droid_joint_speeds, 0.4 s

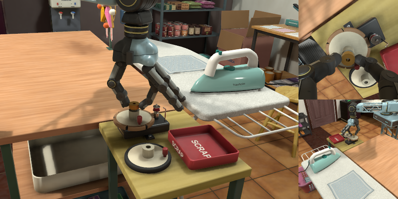R joints -69 75 -92 112 -105 -87 162, 636 156 99, -1 0 -100, 91 -42 -1, 25, tips 0 -25 176, 30 124 157, 0 23 178, -30 125 157. Torso joints 483. Camera 497 -562 432, 22 88 -41, 97 -23 4

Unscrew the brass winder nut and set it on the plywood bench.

[0.00, -0.04, 0.03, 0.00, -0.03, 0.05, -0.41, 0.96, 0.000, 0.049, -0.024, 0.000, -0.023, 0.019, 0.000, -0.084, -0.045, 0.000, -0.022, 0.017, 0.000]
